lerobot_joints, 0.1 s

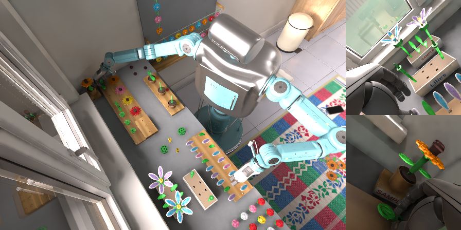R joints 22 55 19 46 57 -47 -17, 434 -748 36, 4 -2 -100, 85 -53 5, 9, tips 15 33 125, 24 56 126, 6 58 126. L joints 78 81 -71 128 63 -58 39, 471 312 202, 0 0 -100, -97 25 0, 28, tips 15 -25 124, 24 -68 126, 6 -68 125. Torso joints 228. Base. Camera 804 230 1248, -35 -31 -88, -62 78 -3
{"right_j1.pos": 21.7, "right_j2.pos": 55.2, "right_j3.pos": 18.5, "right_j4.pos": 46.2, "right_j5.pos": 56.6, "right_j6.pos": -46.8, "right_j7.pos": -17.4, "right_grip.pos": 10, "right_thumb_x.pos": 14.8, "right_thumb_y.pos": 33.0, "right_thumb_z.pos": 124.6, "right_index_x.pos": 23.9, "right_index_y.pos": 56.2, "right_index_z.pos": 125.7, "right_middle_x.pos": 6.1, "right_middle_y.pos": 58.3, "right_middle_z.pos": 126.0, "left_j1.pos": 77.9, "left_j2.pos": 81.3, "left_j3.pos": -71.0, "left_j4.pos": 128.3, "left_j5.pos": 62.6, "left_j6.pos": -58.3, "left_j7.pos": 38.8, "left_grip.pos": 29, "left_thumb_x.pos": 15.1, "left_thumb_y.pos": -25.4, "left_thumb_z.pos": 124.5, "left_index_x.pos": 23.8, "left_index_y.pos": -68.0, "left_index_z.pos": 125.6, "left_middle_x.pos": 6.3, "left_middle_y.pos": -68.5, "left_middle_z.pos": 125.3, "t1.pos": 228.3, "forward.pos": 0.0, "left.pos": 0.0, "turn_left.pos": 0.0}

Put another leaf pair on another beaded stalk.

{"right_j1.pos": 15.3, "right_j2.pos": 56.0, "right_j3.pos": 22.0, "right_j4.pos": 52.3, "right_j5.pos": 56.9, "right_j6.pos": -48.5, "right_j7.pos": -13.9, "right_grip.pos": 0, "right_thumb_x.pos": 15.1, "right_thumb_y.pos": 40.4, "right_thumb_z.pos": 122.8, "right_index_x.pos": 23.0, "right_index_y.pos": 51.7, "right_index_z.pos": 124.3, "right_middle_x.pos": 5.8, "right_middle_y.pos": 54.5, "right_middle_z.pos": 124.7, "left_j1.pos": 77.9, "left_j2.pos": 81.3, "left_j3.pos": -71.0, "left_j4.pos": 128.4, "left_j5.pos": 62.6, "left_j6.pos": -58.3, "left_j7.pos": 38.8, "left_grip.pos": 29, "left_thumb_x.pos": 15.1, "left_thumb_y.pos": -24.9, "left_thumb_z.pos": 124.6, "left_index_x.pos": 23.7, "left_index_y.pos": -68.1, "left_index_z.pos": 125.5, "left_middle_x.pos": 6.3, "left_middle_y.pos": -68.3, "left_middle_z.pos": 125.2, "t1.pos": 228.3, "forward.pos": 0.0, "left.pos": 0.1, "turn_left.pos": 0.0}
